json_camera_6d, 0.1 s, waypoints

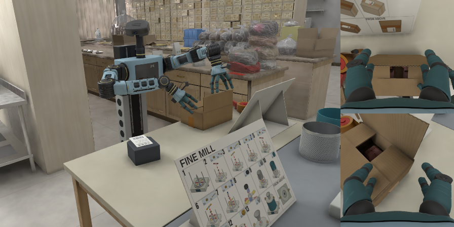R 132 -40 1530, 78 61 13, -10 34 -94, 100, tips 19 -58 131, 19 58 131, -19 58 131, -19 -58 131. L 294 -139 1519, 24 97 7, -77 24 -60, 111, tips 19 65 131, 19 -62 132, -19 -63 132, -19 64 131. Base. Camera 1396, -3 -95 -33
{"right": {"position": [0.132, -0.040, 1.530], "rotation": [0.614, -0.719, -0.326, -0.102, 0.337, -0.936], "gripper": 0.100, "thumb": [0.019, -0.058, 0.131], "index": [0.019, 0.058, 0.131], "middle": [-0.019, 0.058, 0.131], "ring": [-0.019, -0.058, 0.131]}, "left": {"position": [0.294, -0.139, 1.519], "rotation": [0.594, -0.089, -0.799, -0.766, 0.239, -0.596], "gripper": 0.111, "thumb": [0.019, 0.065, 0.131], "index": [0.019, -0.062, 0.132], "middle": [-0.019, -0.063, 0.132], "ring": [-0.019, 0.064, 0.131]}, "base": [0.000, 0.000, 0.000]}

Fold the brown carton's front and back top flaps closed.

{"right": {"position": [0.134, -0.036, 1.531], "rotation": [0.616, -0.719, -0.320, -0.108, 0.326, -0.939], "gripper": 0.100, "thumb": [0.019, -0.058, 0.131], "index": [0.019, 0.059, 0.131], "middle": [-0.019, 0.058, 0.131], "ring": [-0.019, -0.051, 0.133]}, "left": {"position": [0.294, -0.110, 1.531], "rotation": [0.597, -0.090, -0.797, -0.766, 0.233, -0.600], "gripper": 0.112, "thumb": [0.019, 0.066, 0.131], "index": [0.019, -0.065, 0.131], "middle": [-0.019, -0.065, 0.131], "ring": [-0.019, 0.066, 0.131]}, "base": [0.000, 0.000, 0.000]}
